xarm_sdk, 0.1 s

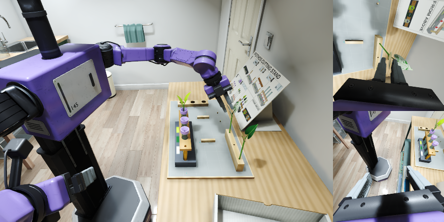R 345 -328 1107, -31 69 -66, 83 54 17, 94. L 660 188 1015, 50 -2 -87, 84 26 48, 17. Base. Camera 642 -479 1449, -29 77 -57, 95 31 -6
right.set_servo_cartesian([345.1, -328.3, 1106.7, 165.6, -47.3, 133.7])
right.set_gripper_position(850)
left.set_servo_cartesian([659.7, 187.9, 1014.6, 151.1, 8.7, 102.4])
left.set_gripper_position(158)
base.move(0.0, 0.0, 0.0)

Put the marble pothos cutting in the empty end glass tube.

right.set_servo_cartesian([345.0, -328.2, 1106.8, 165.7, -47.3, 133.7])
left.set_servo_cartesian([659.3, 188.7, 1014.4, 151.1, 8.7, 102.4])
left.set_gripper_position(131)
base.move(0.2, 0.0, 0.0)
